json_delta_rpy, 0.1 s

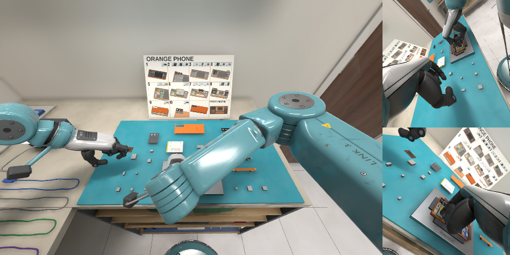R 347 46 47, 0 1 -100, 100 -1 0, 0, tips 21 44 80, 18 48 125, 6 44 75. L 381 246 95, 0 0 -100, -43 90 0, 13, tips 18 -27 106, 17 -67 108, 7 -43 74. Base. Head 0 46. Camera 167 0 467, 70 0 -72, 0 -100 0

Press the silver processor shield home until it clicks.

{"right": {"position": {"x": -0.1, "y": 0.0, "z": -2.0}}}
